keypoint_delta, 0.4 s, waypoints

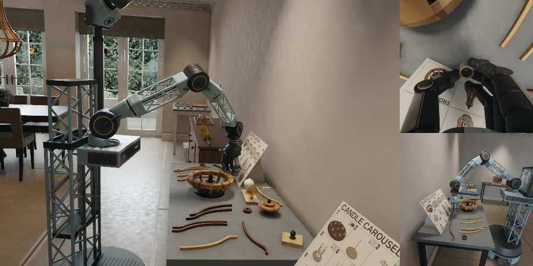R 229 606 1878, 1 100 0, -51 0 86, 24, tips 0 -24 175, 30 11 178, 0 23 178, -30 7 177. Base. Camera 674, 1 20 98, 100 -5 0

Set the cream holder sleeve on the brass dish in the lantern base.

R463423440490500517505499491t500508498i500493498m500493498r500499500 B500500500
